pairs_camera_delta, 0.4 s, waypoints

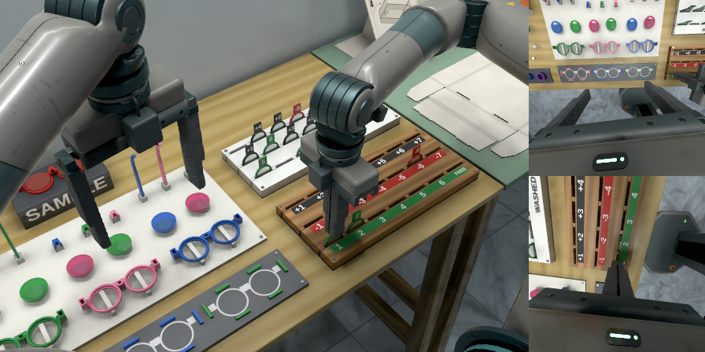R 117 84 952, 5 71 70, 57 56 -60, 2. L -139 36 698, 5 71 70, 75 -49 45, 128. Base. Camera 771, -5 -71 -70

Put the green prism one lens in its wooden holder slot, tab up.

R: position x=+0 y=+1 z=+0 rotation rx=+0.0 ry=+0.1 rz=-0.1 grip=+24 | L: position x=+0 y=+0 z=+0 | base forward=+0 left=+0 turn_left=+0.0
